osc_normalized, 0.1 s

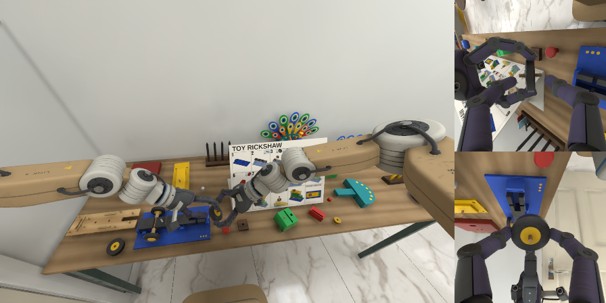R 360 -6 904, 2 71 -70, -100 1 -1, 48, tips 0 -32 145, 0 32 146. L 359 17 922, 1 -70 -71, 1 71 -70, 40, tips 0 29 146, 0 -28 146. Base. Head -7 41. Camera 104 -10 1401, 75 -9 -66, -12 -99 0

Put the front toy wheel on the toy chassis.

[0.000, 0.000, 0.000, 0.000, 0.000, 0.000, 0.47, 0.000, 0.000, 0.000, 0.000, 0.000, 0.000, 0.000, 0.000, 0.000, 0.000, 0.000, 0.000, 0.40, 0.000, -0.016, 0.005, 0.000, 0.020, 0.001, 0.000, 0.000, 0.000, 0.000, 0.000]
